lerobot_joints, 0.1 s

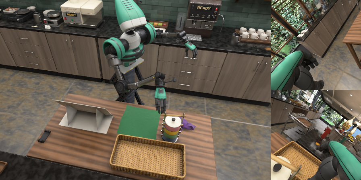R joints 40 18 -20 97 -21 -99 57, 590 -304 1137, 26 -21 -94, 58 -75 32, 96, tips 15 -12 123, 21 102 125, 4 106 125, -13 106 122, -27 101 104. L joints -29 60 43 130 60 -68 18, 406 401 1136, 18 1 -98, -98 1 -18, 44, tips 15 -17 125, 21 -76 126, 4 -77 125, -13 -76 121, -28 -79 109. Torso joints 386. Base. Camera 1025 -1098 2103, -48 56 -67, 75 66 1
{"right_j1.pos": 39.8, "right_j2.pos": 18.4, "right_j3.pos": -19.7, "right_j4.pos": 97.3, "right_j5.pos": -20.7, "right_j6.pos": -99.2, "right_j7.pos": 56.6, "right_grip.pos": 100, "right_thumb_x.pos": 15.0, "right_thumb_y.pos": -12.2, "right_thumb_z.pos": 123.0, "right_index_x.pos": 20.8, "right_index_y.pos": 101.9, "right_index_z.pos": 125.4, "right_middle_x.pos": 3.9, "right_middle_y.pos": 106.1, "right_middle_z.pos": 125.3, "right_ring_x.pos": -12.6, "right_ring_y.pos": 105.9, "right_ring_z.pos": 121.6, "right_little_x.pos": -27.4, "right_little_y.pos": 101.0, "right_little_z.pos": 104.1, "left_j1.pos": -29.4, "left_j2.pos": 60.0, "left_j3.pos": 43.2, "left_j4.pos": 129.9, "left_j5.pos": 60.0, "left_j6.pos": -67.5, "left_j7.pos": 17.9, "left_grip.pos": 46, "left_thumb_x.pos": 14.8, "left_thumb_y.pos": -17.2, "left_thumb_z.pos": 124.7, "left_index_x.pos": 21.4, "left_index_y.pos": -76.2, "left_index_z.pos": 125.6, "left_middle_x.pos": 3.9, "left_middle_y.pos": -76.5, "left_middle_z.pos": 125.4, "left_ring_x.pos": -12.8, "left_ring_y.pos": -76.5, "left_ring_z.pos": 121.2, "left_little_x.pos": -28.0, "left_little_y.pos": -79.0, "left_little_z.pos": 109.0, "t1.pos": 386.2, "forward.pos": 0.0, "left.pos": 0.0, "turn_left.pos": 0.0}

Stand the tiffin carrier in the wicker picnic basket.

{"right_j1.pos": 40.3, "right_j2.pos": 17.9, "right_j3.pos": -20.5, "right_j4.pos": 95.8, "right_j5.pos": -20.7, "right_j6.pos": -97.9, "right_j7.pos": 56.5, "right_grip.pos": 93, "right_thumb_x.pos": 15.0, "right_thumb_y.pos": -4.2, "right_thumb_z.pos": 124.0, "right_index_x.pos": 20.8, "right_index_y.pos": 95.9, "right_index_z.pos": 125.4, "right_middle_x.pos": 3.9, "right_middle_y.pos": 95.1, "right_middle_z.pos": 125.3, "right_ring_x.pos": -12.6, "right_ring_y.pos": 94.9, "right_ring_z.pos": 121.6, "right_little_x.pos": -27.4, "right_little_y.pos": 95.0, "right_little_z.pos": 107.1, "left_j1.pos": -29.4, "left_j2.pos": 60.1, "left_j3.pos": 43.2, "left_j4.pos": 129.8, "left_j5.pos": 60.0, "left_j6.pos": -67.5, "left_j7.pos": 17.9, "left_grip.pos": 46, "left_thumb_x.pos": 14.9, "left_thumb_y.pos": -16.8, "left_thumb_z.pos": 124.7, "left_index_x.pos": 21.4, "left_index_y.pos": -76.3, "left_index_z.pos": 125.6, "left_middle_x.pos": 3.9, "left_middle_y.pos": -76.7, "left_middle_z.pos": 125.4, "left_ring_x.pos": -12.8, "left_ring_y.pos": -76.5, "left_ring_z.pos": 121.6, "left_little_x.pos": -28.0, "left_little_y.pos": -79.0, "left_little_z.pos": 109.0, "t1.pos": 386.2, "forward.pos": 0.2, "left.pos": 0.0, "turn_left.pos": 0.0}
